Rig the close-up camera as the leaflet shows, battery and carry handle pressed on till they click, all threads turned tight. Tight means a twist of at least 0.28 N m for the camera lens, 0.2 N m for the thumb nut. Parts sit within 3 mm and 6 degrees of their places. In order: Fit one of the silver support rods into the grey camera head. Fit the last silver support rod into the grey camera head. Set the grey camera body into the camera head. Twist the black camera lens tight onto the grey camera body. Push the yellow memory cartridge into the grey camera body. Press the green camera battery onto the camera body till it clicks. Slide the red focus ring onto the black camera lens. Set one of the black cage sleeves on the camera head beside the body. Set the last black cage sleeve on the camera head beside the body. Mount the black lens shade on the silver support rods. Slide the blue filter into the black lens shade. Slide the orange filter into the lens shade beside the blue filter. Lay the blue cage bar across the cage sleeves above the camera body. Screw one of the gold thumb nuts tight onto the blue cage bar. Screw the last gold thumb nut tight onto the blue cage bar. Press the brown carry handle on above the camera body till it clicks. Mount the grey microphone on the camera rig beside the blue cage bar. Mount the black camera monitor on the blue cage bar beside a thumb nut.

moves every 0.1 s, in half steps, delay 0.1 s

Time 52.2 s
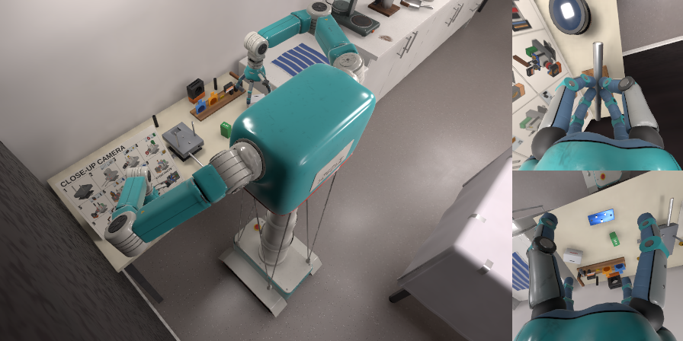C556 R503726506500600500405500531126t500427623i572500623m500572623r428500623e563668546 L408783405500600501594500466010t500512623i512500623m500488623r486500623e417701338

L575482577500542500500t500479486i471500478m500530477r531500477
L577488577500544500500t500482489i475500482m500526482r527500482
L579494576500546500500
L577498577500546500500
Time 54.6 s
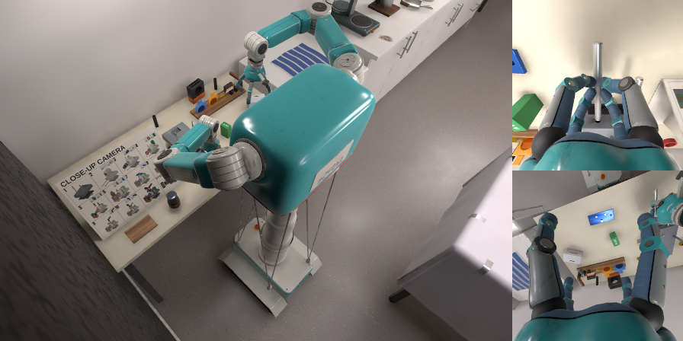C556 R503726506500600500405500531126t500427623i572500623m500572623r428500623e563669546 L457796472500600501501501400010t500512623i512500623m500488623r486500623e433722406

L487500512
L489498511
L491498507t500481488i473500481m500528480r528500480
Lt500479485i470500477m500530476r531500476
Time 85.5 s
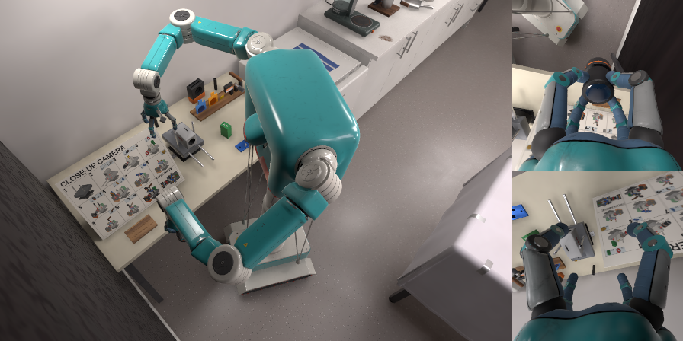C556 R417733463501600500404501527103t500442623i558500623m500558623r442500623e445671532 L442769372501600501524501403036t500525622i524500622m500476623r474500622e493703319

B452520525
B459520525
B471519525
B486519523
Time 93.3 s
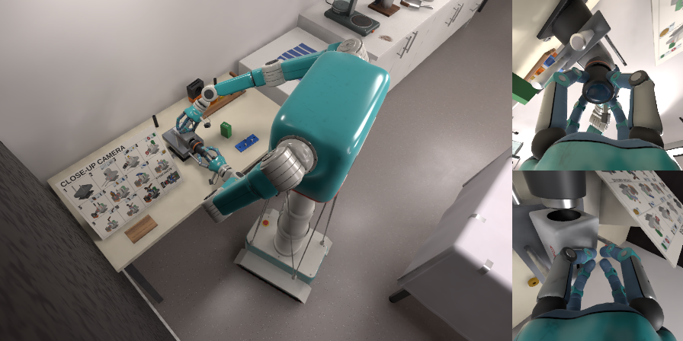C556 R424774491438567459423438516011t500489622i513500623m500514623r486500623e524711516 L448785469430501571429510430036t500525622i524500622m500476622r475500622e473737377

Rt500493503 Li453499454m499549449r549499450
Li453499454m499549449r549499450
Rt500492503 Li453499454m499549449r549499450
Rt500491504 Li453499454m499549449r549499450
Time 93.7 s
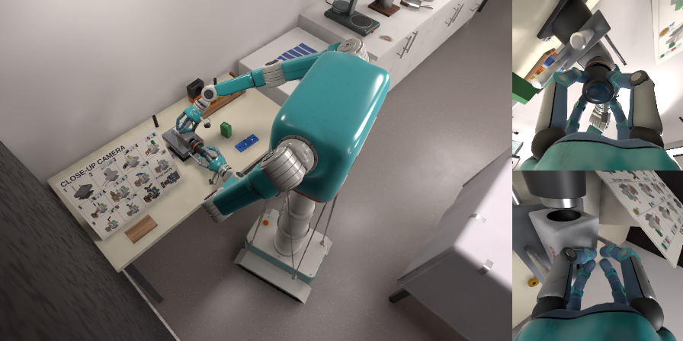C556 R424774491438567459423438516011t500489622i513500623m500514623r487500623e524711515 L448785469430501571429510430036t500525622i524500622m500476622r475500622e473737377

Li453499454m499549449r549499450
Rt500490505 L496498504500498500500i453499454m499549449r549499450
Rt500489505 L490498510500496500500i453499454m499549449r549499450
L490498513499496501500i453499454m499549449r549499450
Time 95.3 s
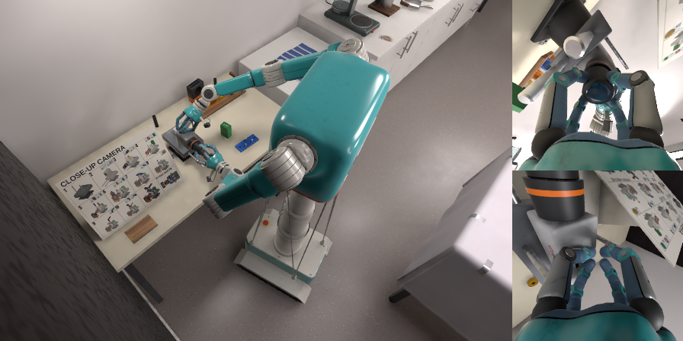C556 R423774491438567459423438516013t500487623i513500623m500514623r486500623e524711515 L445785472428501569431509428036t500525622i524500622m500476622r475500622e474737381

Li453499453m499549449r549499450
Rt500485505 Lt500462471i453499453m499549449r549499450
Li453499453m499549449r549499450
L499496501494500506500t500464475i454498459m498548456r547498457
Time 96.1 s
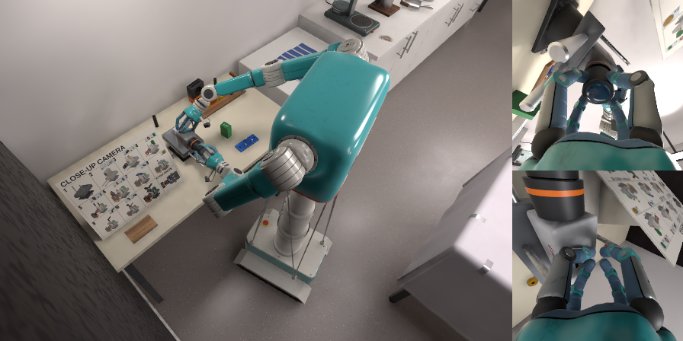C556 R423774491438567459423438516013t500487623i513500623m500514623r486500623e524711515 L445785472428501569431487428036t500525622i524500622m500476622r475500622e474737382

L496496501451498550500t500481492i473497487m497529485r529497485
L496496501450498552500t500482492i475497487m497528486r527497486
L497496503451500550500t500483493i476497488m497527487r526497487
Rt500485505 L497494503451500550500i476497488m497526487r525497487
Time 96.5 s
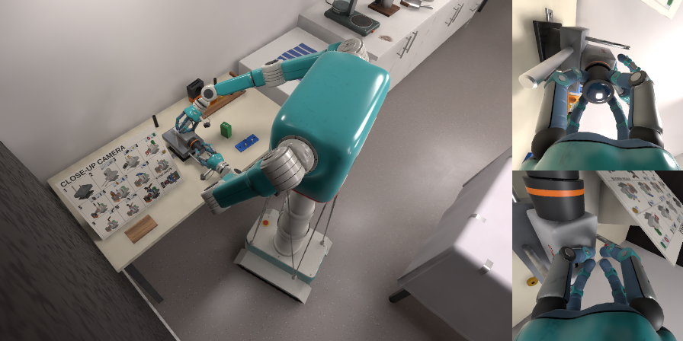C556 R423773491438567459423438516014t500487623i513500623m500514623r486500623e524711515 L445785472427500569445440442037t500526623i525500623m500475623r474500622e472735384

L496494501453500552500i477497489m497525488r525497488
L496494501453500552500t500484493i477497489m497525488r524497488e493490515
L497494503453500552500i478497489m497525488r524497488
L497494503457500545500t500484494i478497490m497525489r524497489
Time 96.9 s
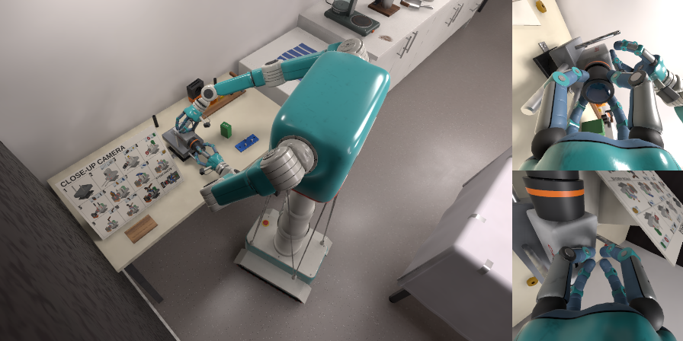C556 R423773491438567459423438516014t500487623i513500623m500514623r486500623e523711515 L445785472428498570473409470037t500526623i525500623m500475623r474500622e471734386

Rt500486505 L497494503474500528500i478497490m497524489r524497489
Lt500485494i478497490m497524489r524497489
Li478497490m497524489r524497489
Li479497490m497524489r524497489
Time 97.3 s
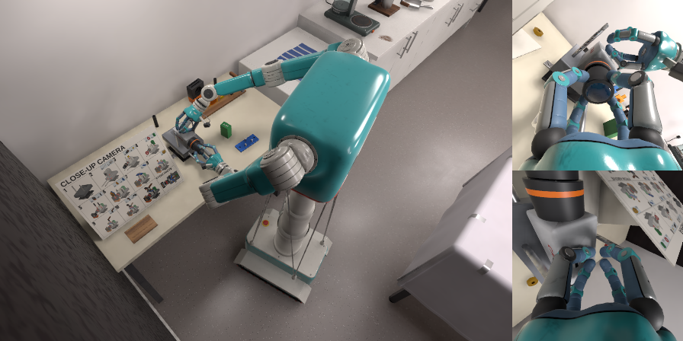C556 R423773491438567459423438516014t500487623i513500623m500514623r486500623e523711515 L445785472429498570492401489037t500526623i525500622m500475623r474500623e470733387

L497494503499500504500i479497490m497524489r524497489
L497494503490500513500i479497490m497524489r524497489
L497494503486500517500i479497490m497524489r524497489
L497494503490500513500i479497490m497524489r524497489
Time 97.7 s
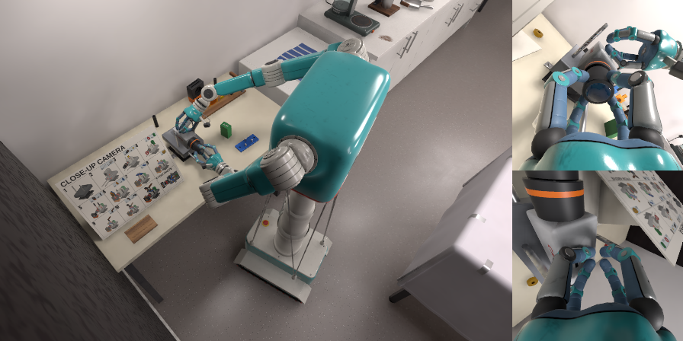C556 R423773491438567459423438516014t500487623i513500623m500514623r486500623e523711515 L445785472429498570495400492037t500526623i525500622m500475623r474500623e470733387

Li479497490m497524489r524497489
Rt500487505 Li479497490m497524489r524497489
Li479497490m497524489r524497489
L496494501497500506500i479497490m497524489r524497489
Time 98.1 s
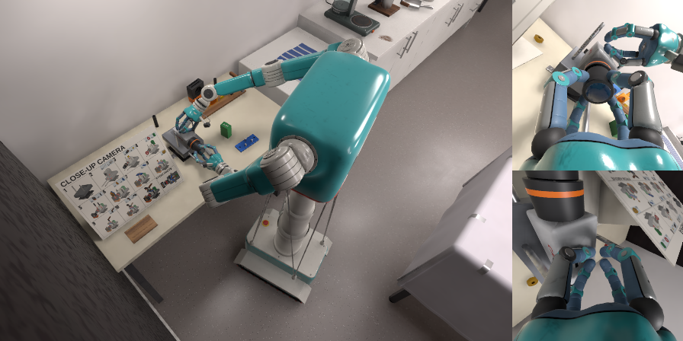C556 R423773491438567459423438516013t500487623i513500623m500514623r486500623e523711515 L445785472429498570499400496037t500526623i525500622m500475623r474500623e470733388

L496494501490500513500i479497490m497524489r524497489
L496494501484500518500i478497490m497524489r524497489
Rt500487504 Li478497490m497524489r524497489
Li478497490m497525489r524497489
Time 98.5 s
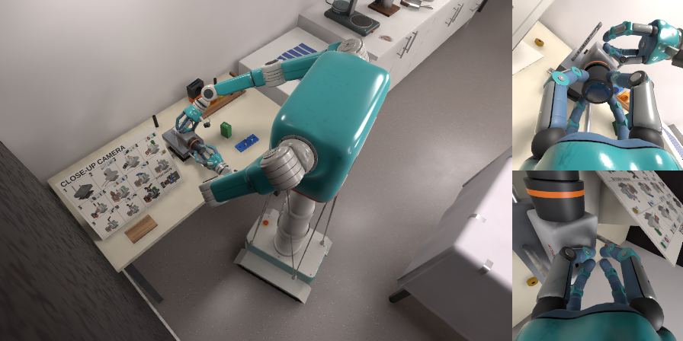C556 R423773491438567459423438516013t500487623i513500623m500514623r486500623e523711515 L445785472429497570505400501038t500526623i526500623m500475623r474500623e470733388

L496496501i478497490m497525489r523497489
Li478496490m497525489r523496489
Lt500507500i504500500m500499499r497500500
Lt500509500m500496500r495500500
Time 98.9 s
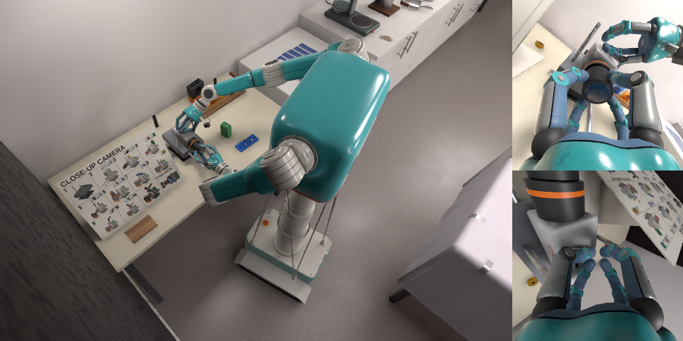C556 R423774491438567459423438516013t500487622i513500623m500514623r486500623e523711515 L445785472429497570506400502038t500526623i526500623m500475623r474500623e470732388

Lt500509500i504500499m500496499r496500499
L500498500497500503500t500504500i505500499m500495499r496500499
L501500499t500499500i504500500m500495499r496500500
Lt500497500i502500501m500496500r497500501
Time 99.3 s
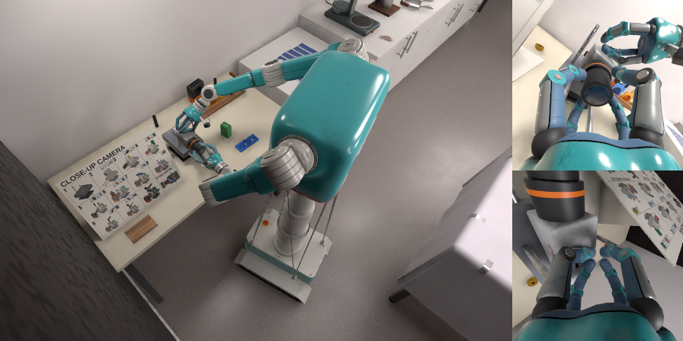C556 R423774491438567459423438516013t500487622i513500623m500514623r486500623e523711515 L444785473429497570508400503052t500534623i531500622m500469622r469500622e470732388

Rt500486505 Lt500498500i501500501m500499501
hold
Lt500501500
hold
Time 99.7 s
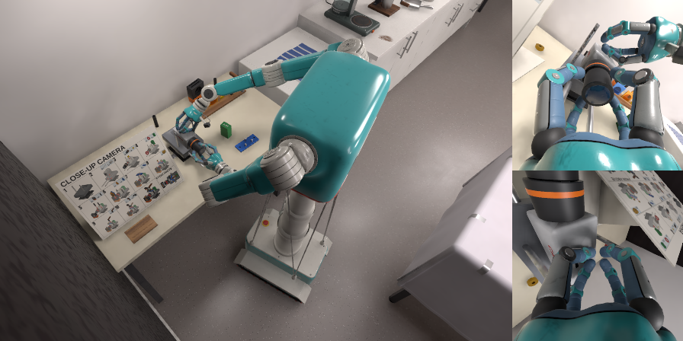C556 R423774491438567459423438516013t500487622i513500623m500514623r486500623e523711515 L444785473429497570508400504053t500532623i533500623m500466623r467500623e470732388

hold
hold
hold
L499500501
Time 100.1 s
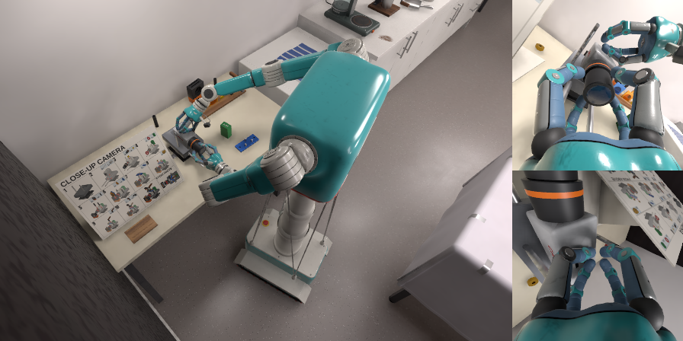C556 R423774491438567459423438516013t500487622i513500623m500514623r486500623e523711515 L444785472429497570508400504053t500533623i533500623m500467623r467500623e470732388

hold
hold
R503488497 L516500482
R503466497500498500500 L530498465499500499500
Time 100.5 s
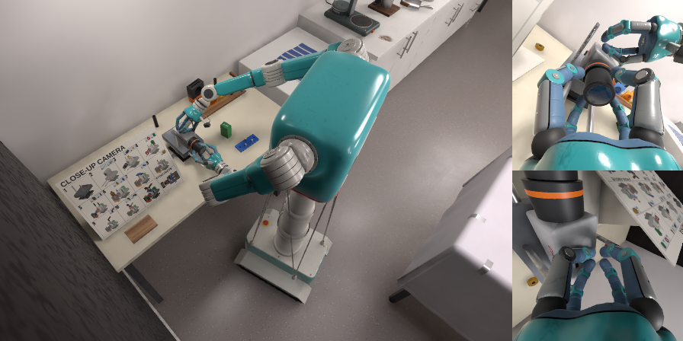C556 R423774491438567459423438516013t500487622i513500623m500514623r486500623e523711515 L444785473429497570508400504053t500533623i533500623m500467623r467500623e470732388

R503448497t500490504 L529488447493508493500e464480451
R503436497t500503500e502466548 L518470435486518488500
R501422499t500510497 L494454425476530481500
R501410499t500511496 L476442420468540475500
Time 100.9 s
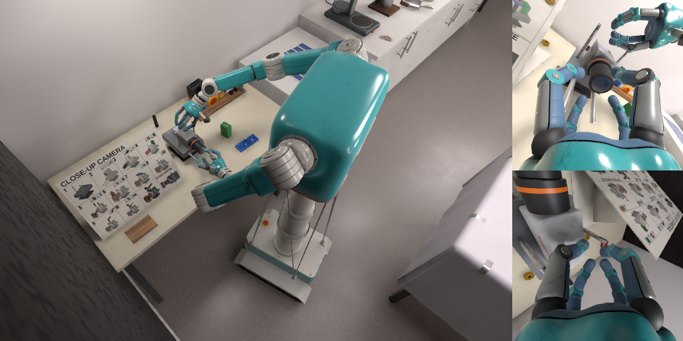C556 R423764491438567459423438515025t500475627i513500623m500514623r486500623e525707524 L450783463434504575504400509053t500533623i533500623m500467623r467500623e463728378

R501404499 L467436423459546475500
R504406499 L468436430456546478500
R504420499 L470440437454546481500e457332447
R504438499 L470444443454546484500e478346457
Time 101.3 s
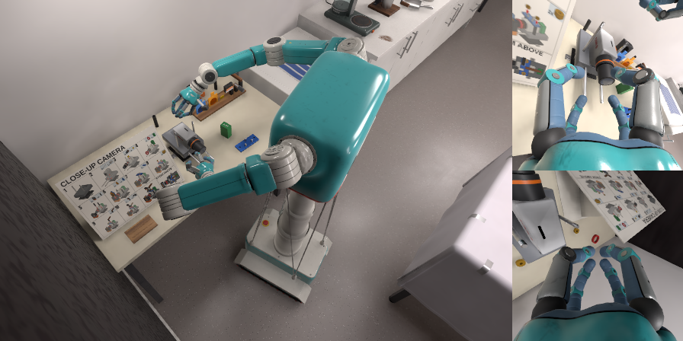C556 R423745491438567459423438515014t500486624i513500623m500514623r486500623e525696533 L444771447462536585494407536053t500533623i533500623m500467623r467500623e445696359

R501464499 L468446447453546489500
L471448450453546492500
L471450450452546496500
L467450449449546502500
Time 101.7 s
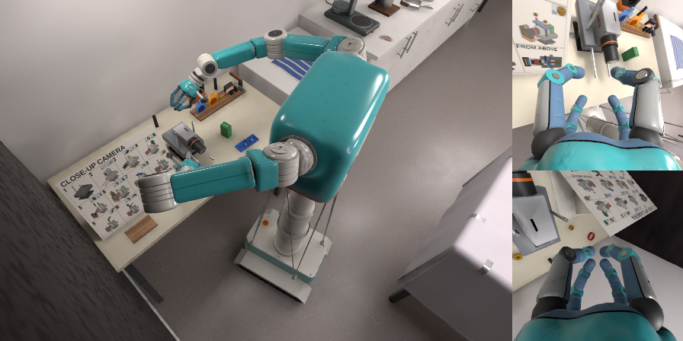C556 R423737491438567459423438515014t500486623i513500623m500514623r486500623e525691535 L439761436495566575504425566053t500533623i533500623m500467623r467500623e443669350

L467450446448546506500
L470446449450548509500
L468444447452548513500
L468442444453546518500
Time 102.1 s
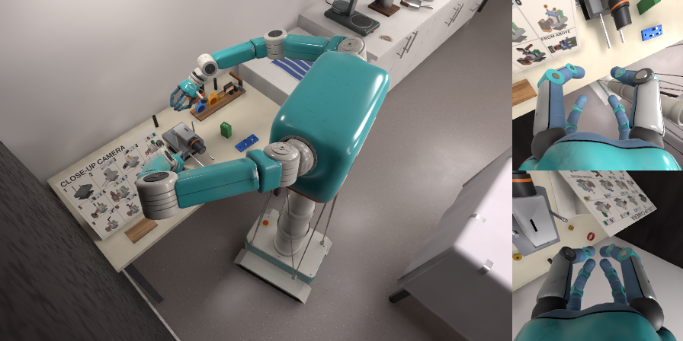C556 R423737491438567459423438515014t500486623i513500623m500514623r486500623e525691535 L431749422513590541537457583053t500533623i533500623m500467623r467500623e446658345

L464438437456546521500e505446517
L464436434459544523500
L465440442467536521500
L472452452479526515500
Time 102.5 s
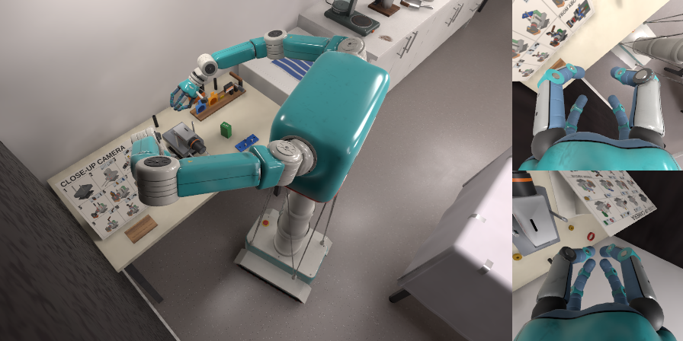C556 R423737491438567459423438515014t500486623i513500623m500514623r486500623e525691535 L423736409505600508567491574053t500533623i533500623m500467623r467500623e448648347

L485472470489514508500
hold
hold
hold
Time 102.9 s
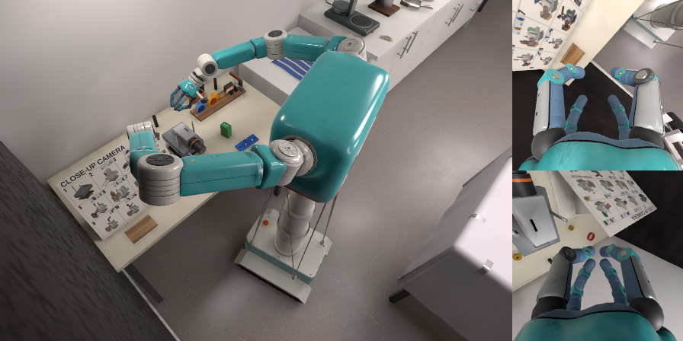C556 R423737490438567459423438515014t500486623i513500623m500514623r486500623e525691535 L419732403500600500574500568053t500533623i533500623m500467623r467500623e449646345

L501498499
hold
B500500503
B500500511
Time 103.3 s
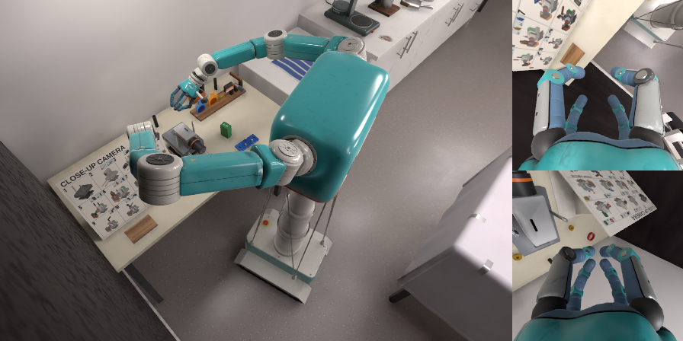C556 R423737490438567459423438515014t500486623i513500623m500514623r486500623e525691535 L419732403500600500574500568053t500533623i533500623m500467623r467500623e449646345

B499500526
B498500541
R503496492 L505496493 B498502552
B498504560
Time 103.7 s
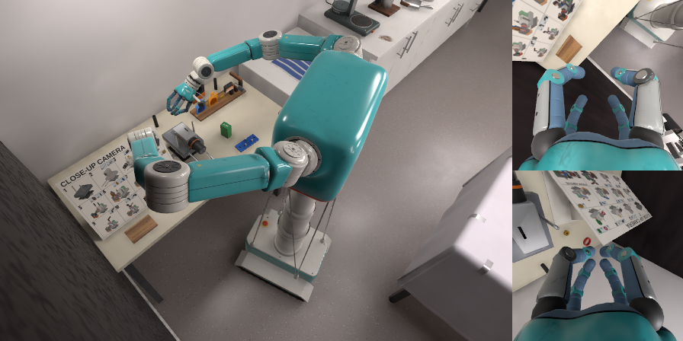C556 R420738482441567455422438510014t500486623i513500623m500514623r486500623e518691533 L422732395500600500569500573053t500533623i533500623m500467623r467500623e455646338

B497505568
R498498501 L500500500500498500500 B497507574
B497509576
R501496497 B498512573
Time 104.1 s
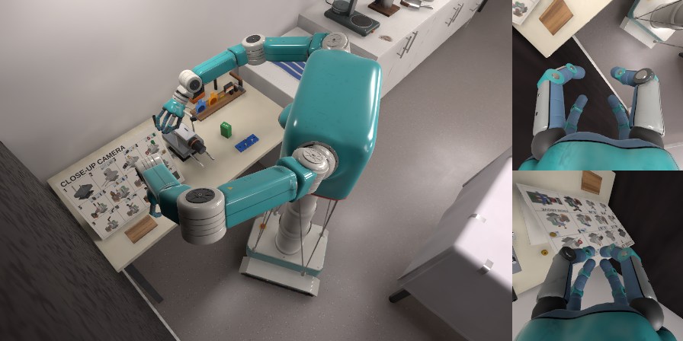C556 R415738455451567444422438495014t500486623i513500623m500514623r486500623e501692525 L433732370500600500553500585053t500533623i533500623m500467623r467500623e476646321

L498498501 B498515569
L497498499 B499517563
B500519551
R501498502 B501521537
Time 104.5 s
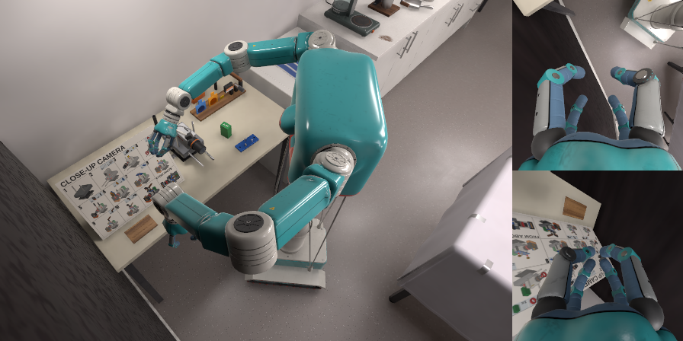C556 R414737425464567435425438478014t500486623i513500623m500514623r486500623e482691510 L451732346500600500534500594053t500533623i533500623m500467623r467500623e505646306

L499498502 B501523520
R499500504
L501496504
hold
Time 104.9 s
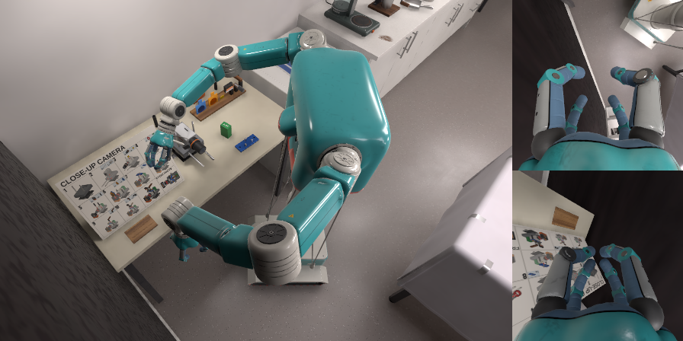C556 R414738417467567433426438474014t500486623i513500623m500514623r486500623e479691507 L454732340500600500528500596053t500533623i533500623m500467623r467500623e509646305

R504494499 L504496499500502500500
L500498500
hold
hold
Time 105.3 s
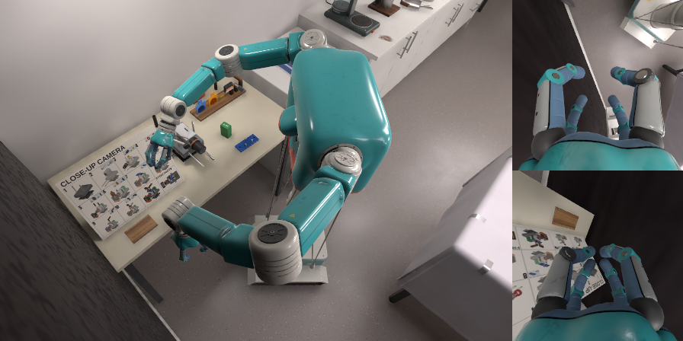C556 R414737418467567433426438474014t500486623i513500623m500514623r486500623e479691507 L455732340500600500529500596053t500533623i533500623m500467623r467500623e509646305

hold
B500500500
E488499
E462496
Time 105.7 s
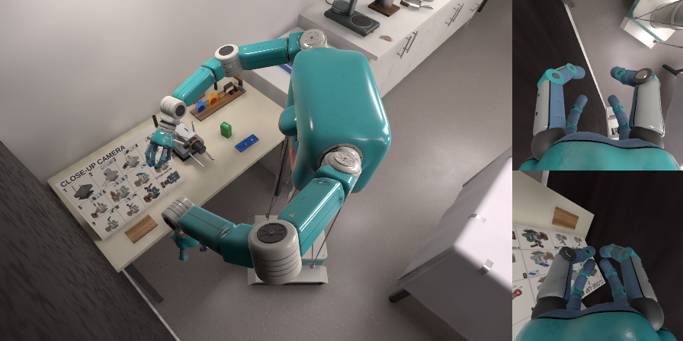C556 R414737418467567433426438474014t500486623i513500623m500514623r486500623e479691507 L455732341500600500529500596053t500533623i533500623m500467623r467500623e509646305

E429493
E403490
E395489
E409490
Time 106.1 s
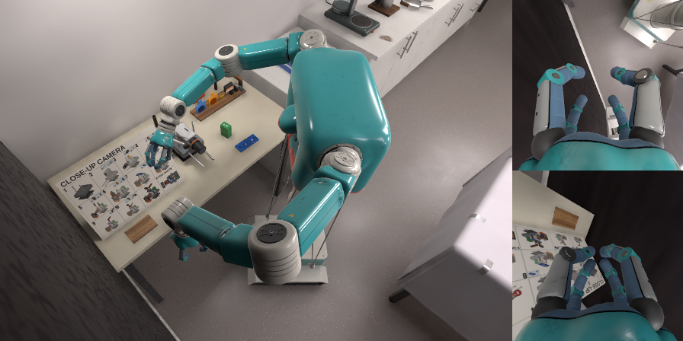C556 R414737418467567433426438474014t500486623i513500623m500514623r486500623e479691507 L454732341500600500529500596053t500533623i533500623m500467623r467500623e509646305

E440493
hold
hold
hold
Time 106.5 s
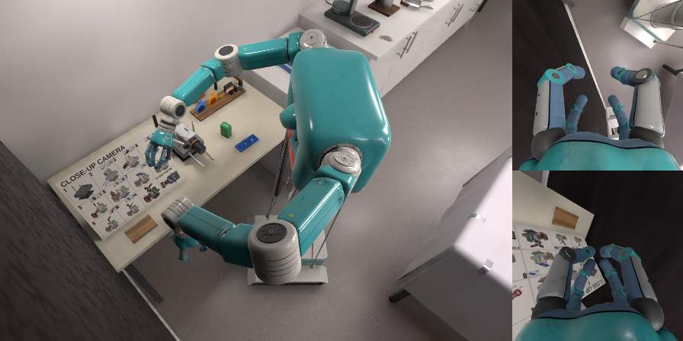C556 R414737418467567433426438474014t500486623i513500623m500514623r486500623e479691507 L454732341500600500529500596053t500533623i533500623m500467623r467500623e509646305

hold
hold
hold
R512504534503496500500
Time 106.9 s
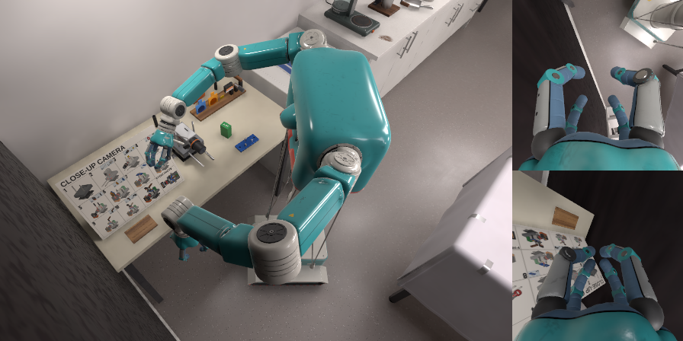C556 R414737418467567433426438474014t500486623i513500623m500514623r486500623e479691507 L454732341500600500529500596053t500533623i533500623m500467623r467500623e509646305

R521512567504494499500
R529516591507490496500
R533518601510486496500
R535520605511484497500e523500583
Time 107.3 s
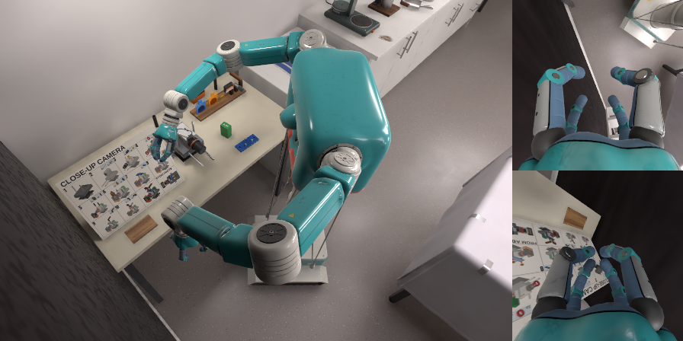C556 R417740430471569434426440469014t500486623i513500623m500514623r486500623e480693519 L454732341500600500529500596053t500533623i533500623m500467623r467500623e509646305

R535522605513484496500
R533520607514482494500
R533520607514480494500
R532520605515480495500
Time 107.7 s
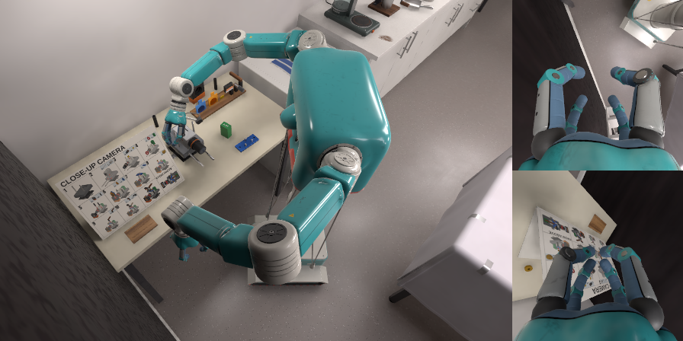C556 R424745452481576438429446455014t500486623i513500623m500514623r486500623e486693535 L454732341500600500529500596053t500533623i533500623m500467623r467500623e509646305

R533520604517480497500e529490553
R532520605517478497500e528486549
R533520604517478497500e529488545
R533522604518478498500e529490542
